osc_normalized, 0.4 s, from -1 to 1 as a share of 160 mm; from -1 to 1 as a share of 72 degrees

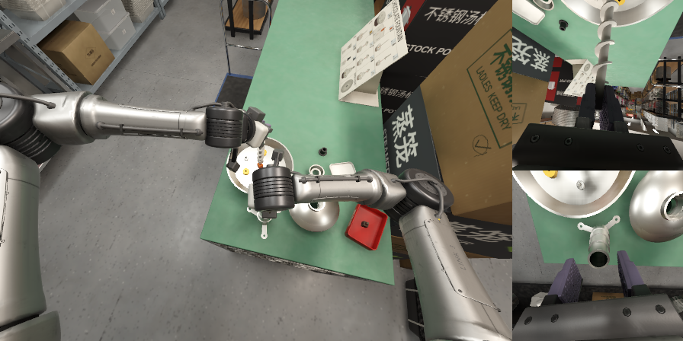R 373 -17 214, 18 1 -98, 3 -100 0, 52. L 554 7 288, 56 -43 -71, 60 80 0, 10. Base. Camera 221 4 716, 43 3 -90, 6 -100 0

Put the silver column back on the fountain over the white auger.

[0.000, 0.000, -0.081, 0.000, 0.000, 0.000, -0.11, -0.004, 0.000, -0.025, 0.000, 0.000, 0.000, 1.00, 0.000, 0.000, 0.000]
